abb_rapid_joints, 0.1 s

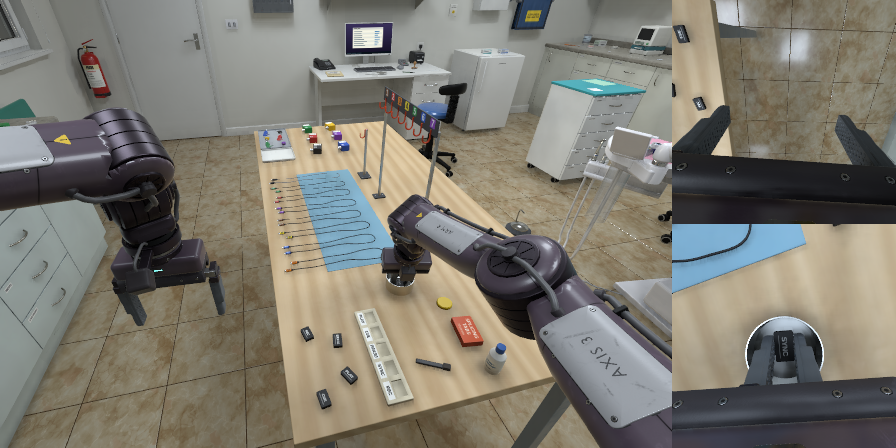R joints 84 13 -125 25 -50 19 -52, 740 -295 21, 32 -6 -95, -19 -98 0, 19. L joints 125 25 -124 88 -73 31 148, 539 158 225, 0 0 -100, 0 100 0, 110. Torso joints 710. Camera 144 -16 639, 81 -15 -57, -18 -98 0
T_ROB_R: MoveAbsJ [84.4,13.2,-125.3,25.0,-49.6,19.1,-52.2], vmax, fine, tool0;
T_ROB_R: g_MoveTo 19.2;
T_ROB_L: MoveAbsJ [124.8,25.2,-124.3,88.4,-73.1,31.4,148.4], vmax, fine, tool0;
T_ROB_L: g_MoveTo 110.0;
Set_torso [710.0];

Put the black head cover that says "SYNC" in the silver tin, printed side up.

T_ROB_R: MoveAbsJ [84.2,12.9,-125.5,24.5,-49.6,19.4,-52.2], vmax, fine, tool0;
T_ROB_R: g_MoveTo 34.2;
